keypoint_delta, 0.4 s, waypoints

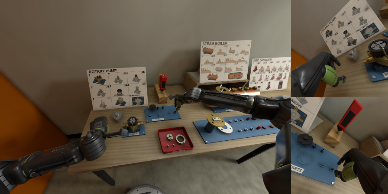R 216 493 469, 0 100 0, -2 0 100, 9, tips 15 30 124, 15 63 126, 7 44 74, -10 41 66, -21 39 59. L -213 474 298, -12 94 32, 33 34 -88, 23, tips 14 -20 125, 15 -74 125, 7 -44 74, -10 -40 66, -21 -39 60. Base. Head -8 40. Camera 561, 0 65 76, 100 0 0

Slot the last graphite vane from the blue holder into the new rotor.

R499525499501500505501500496t500500500i500500499m500500500r500500500l500500500 L500500500499498504502501496t500500500i500500500m500500500l500500500 B500500500
